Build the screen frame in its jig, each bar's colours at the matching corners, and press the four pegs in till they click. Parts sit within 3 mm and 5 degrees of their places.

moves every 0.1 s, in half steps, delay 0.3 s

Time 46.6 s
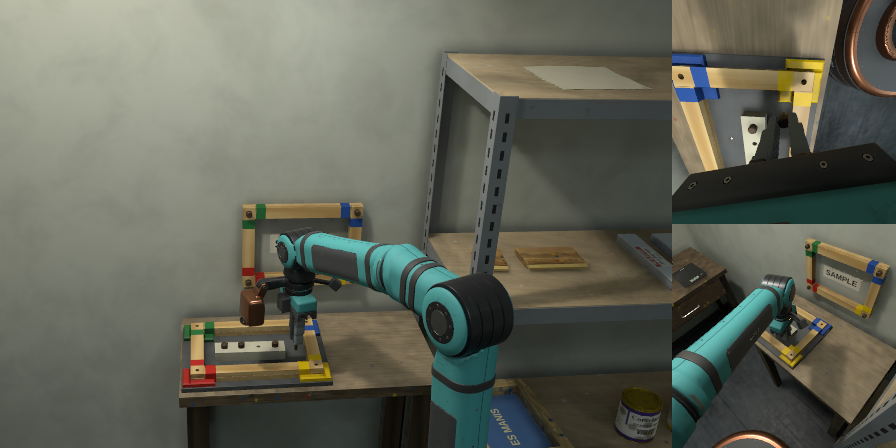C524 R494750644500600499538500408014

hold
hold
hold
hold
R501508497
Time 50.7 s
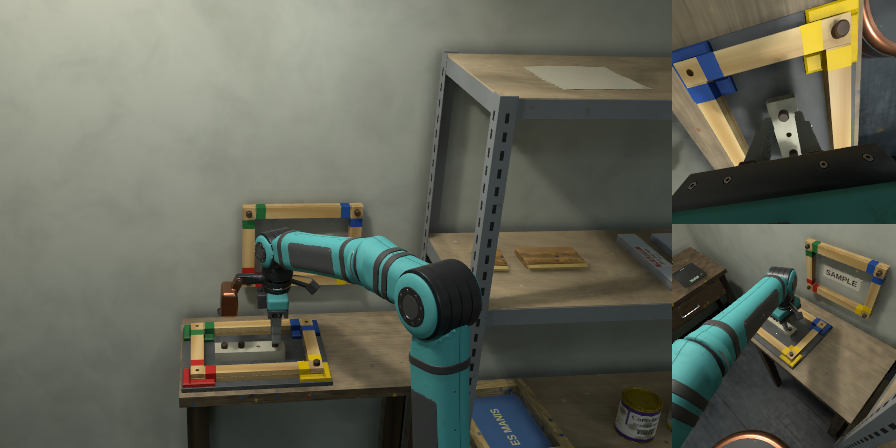C524 R479756657500600500516500401030

R501512497
R501506497
hold
hold
hold
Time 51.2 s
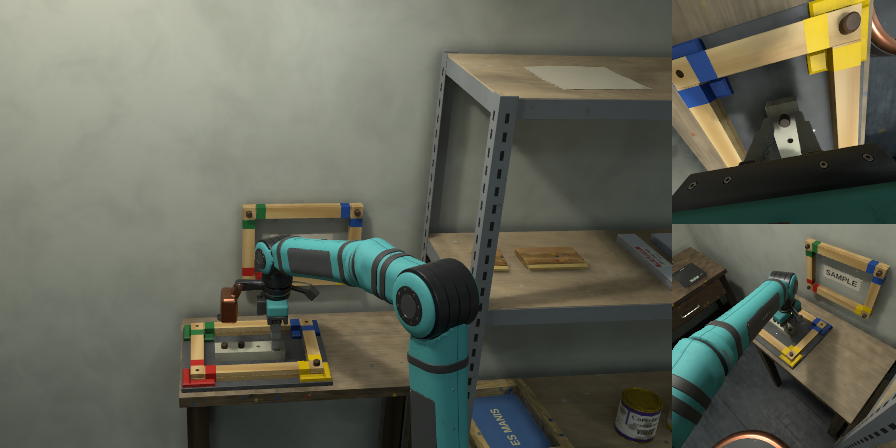C524 R478760657500600500515500401030

R502496499500500500470
hold
hold
hold
R501492497
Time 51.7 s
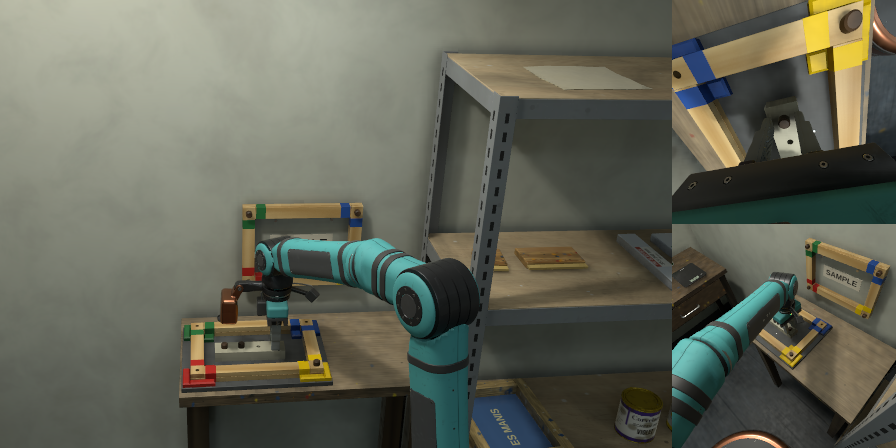C524 R478761657500600500515500401027

R501480497
R501466497
R501452497
R509448509
R521450530
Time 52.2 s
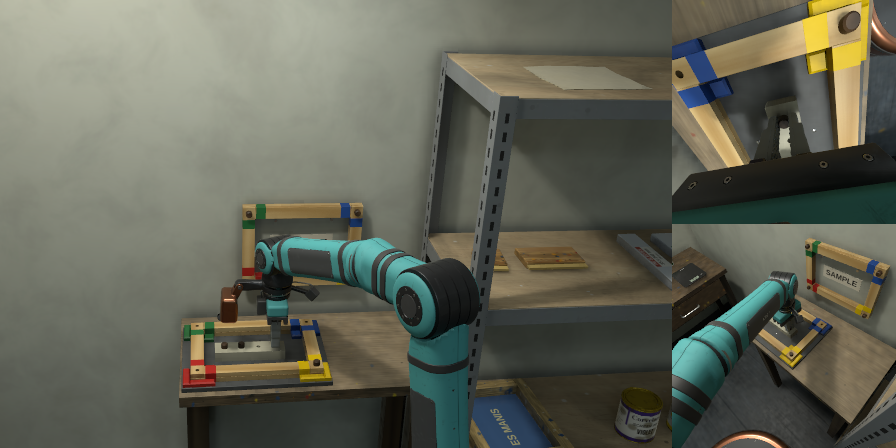C524 R478759657500600500515500401014

R536460556500498500500
R550474580
R558484596
R564492605
R562498601502498499500
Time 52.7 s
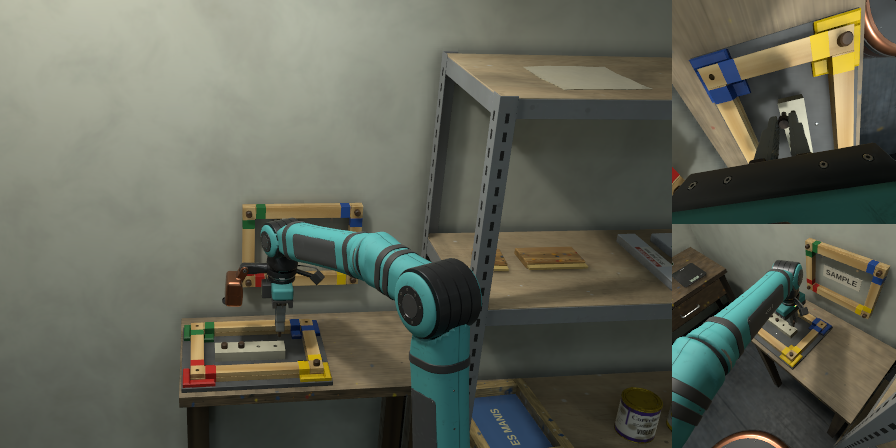C524 R481751662499600500516500401014

R556504588
R544508568
R529510546
R517510525
R508506512
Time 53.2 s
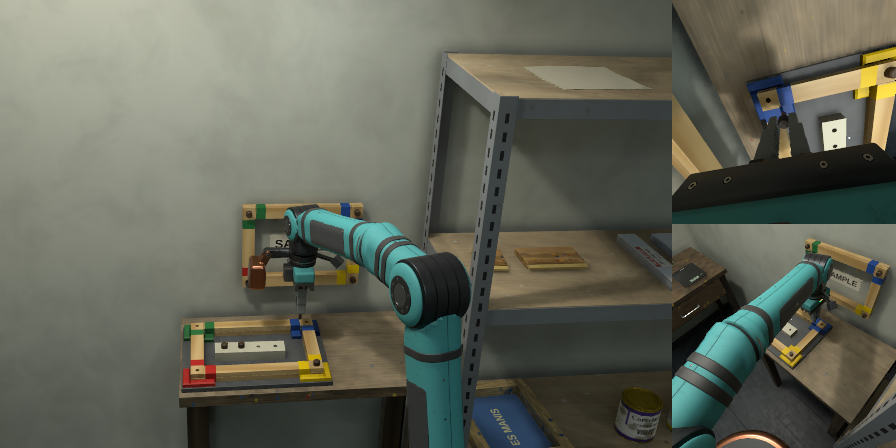C524 R493750682499600499517500401014

hold
hold
hold
R503510496
R504522498
R504532498
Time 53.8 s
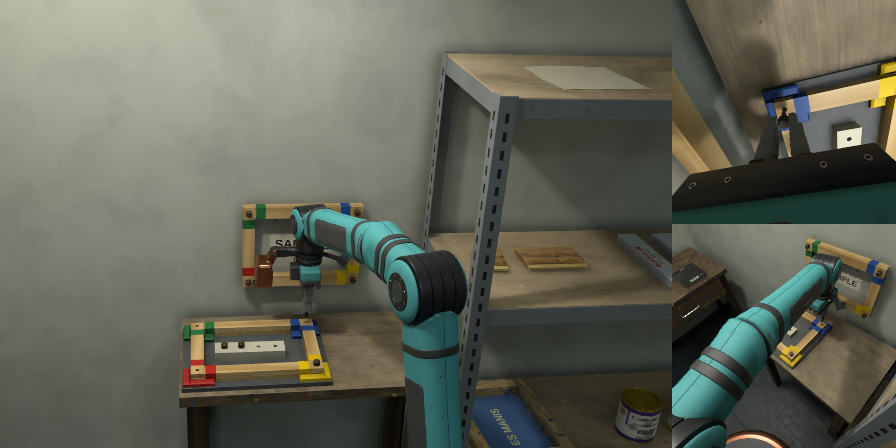C524 R495752687500600500517500401014

R504536498
R503534496
R501532497
R501530497
R501528497
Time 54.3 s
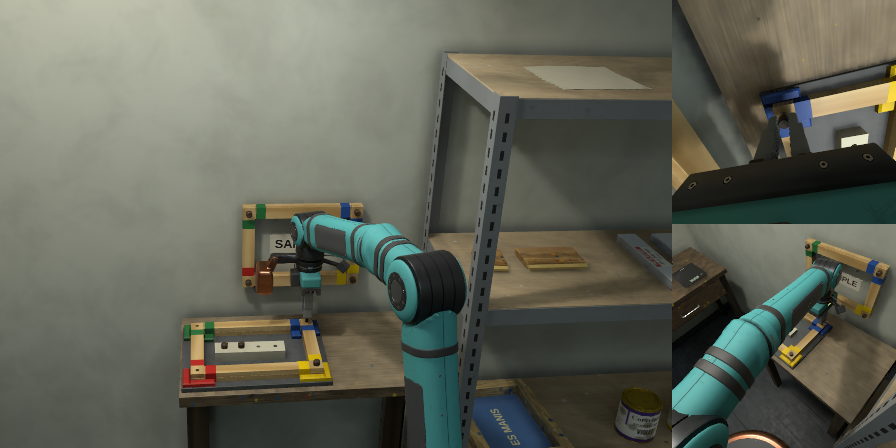C524 R496757687500600500517500401014

R501524497499500498500
hold
hold
hold
R501506497
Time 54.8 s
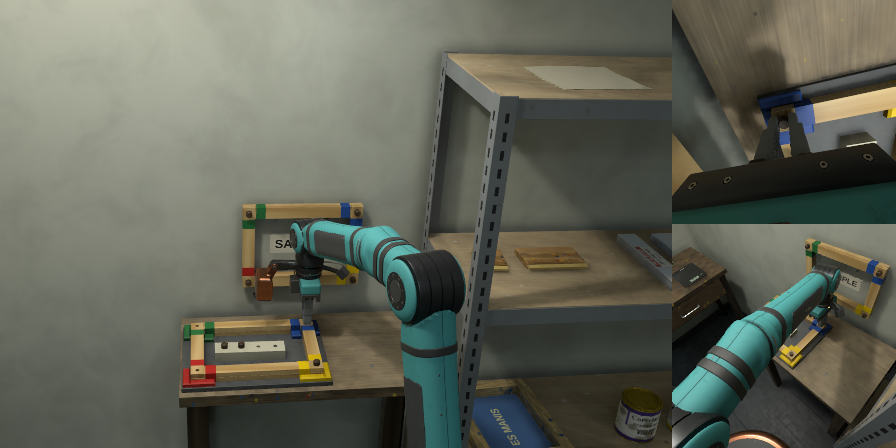C524 R496761686500600500517500401014

R501500497500500500516
R501496497
R502490499
R501476497
R497466493
R475462472
R449466449
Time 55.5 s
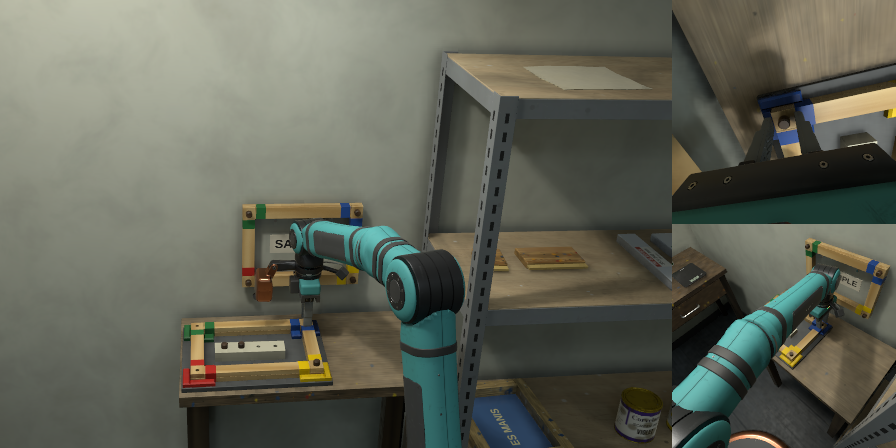C524 R496761686500600500517500401030

R423474428
R409484417
R405492413
R402496412
R404496411500502500500
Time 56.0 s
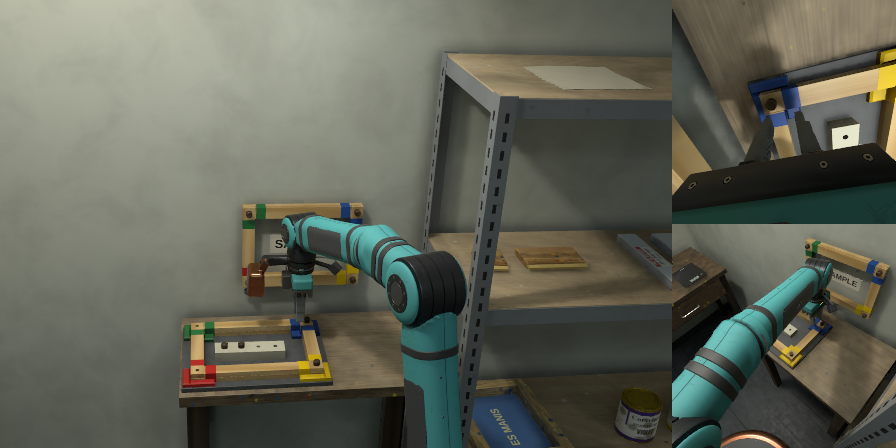C524 R489755681500600500517500401030

R405496413
R414500419
R427502431
R446504448
R464504466
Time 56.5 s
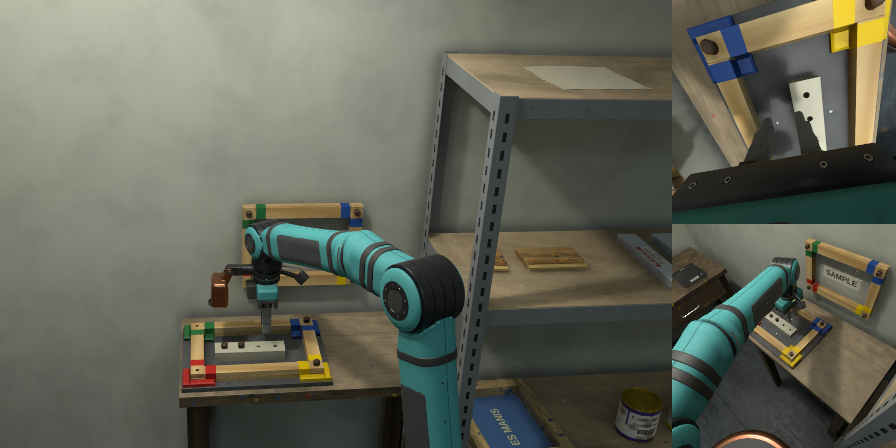C524 R470754664501600501516500401030

R481502480
hold
hold
hold
hold
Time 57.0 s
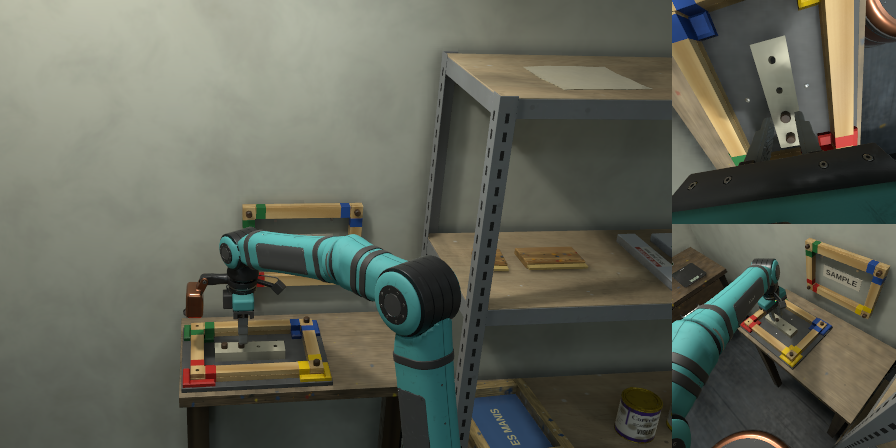C524 R459756654501600500516500401030

R499508498
R499516498499500503500
R499524498
R502522499
R502516499
hold
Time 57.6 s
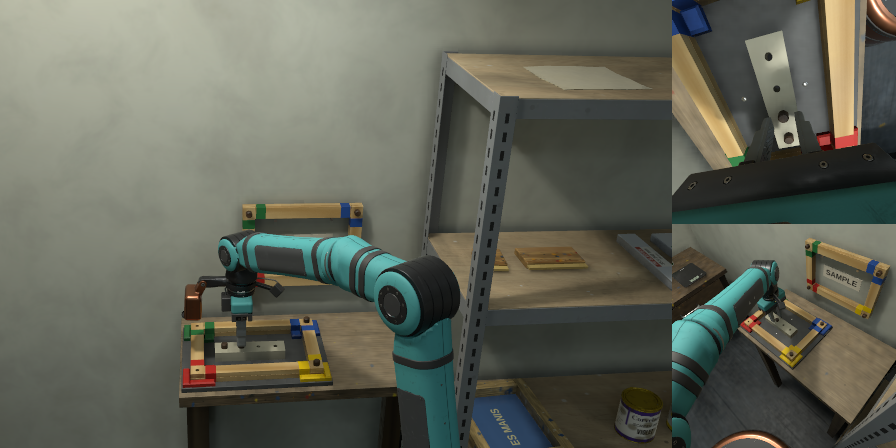C524 R459757654500600500516500401030

R501502497
hold
R501498497500500500470
hold
hold
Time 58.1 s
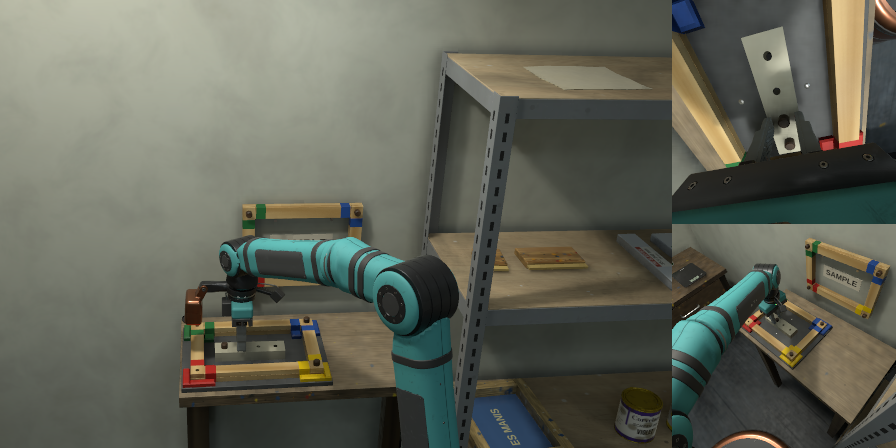C524 R459760654500600500516500401030

hold
R502492499
R502482499
R502466499
R501452497
R494446487
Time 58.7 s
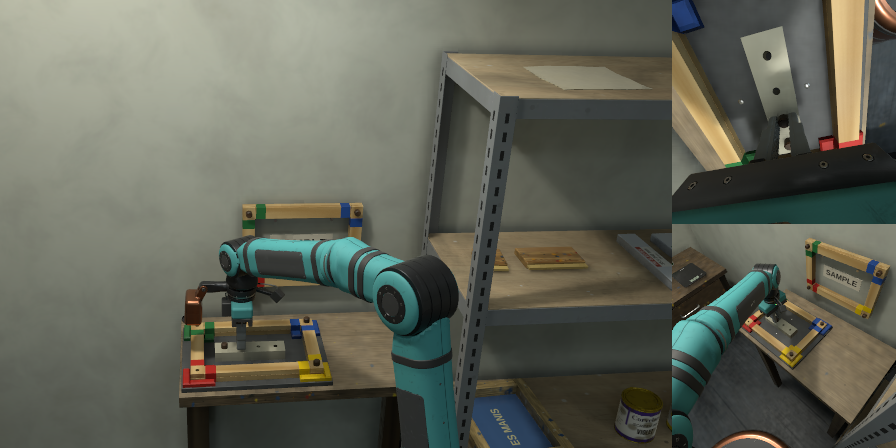C524 R459760654500600500516500401015

R479448470
R459458447
R440472427
R429484412500498500500
R423492404
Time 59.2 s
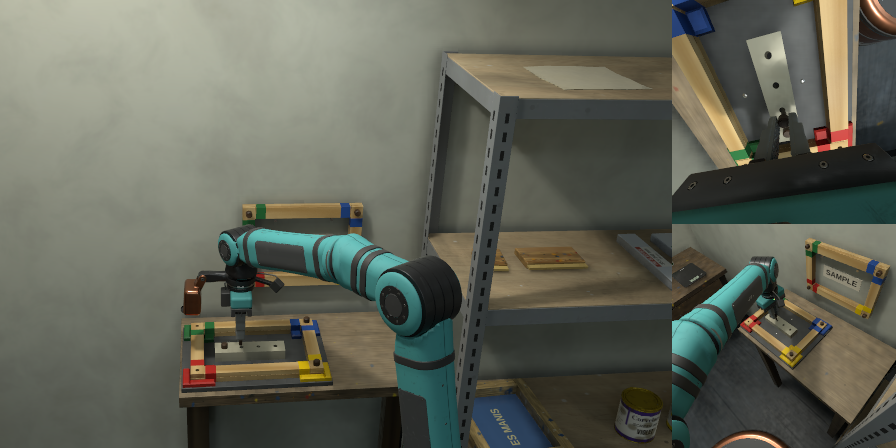C524 R458753653500600500516500401015

R427498409
R436504418
R452508437
R466512457
R481510474
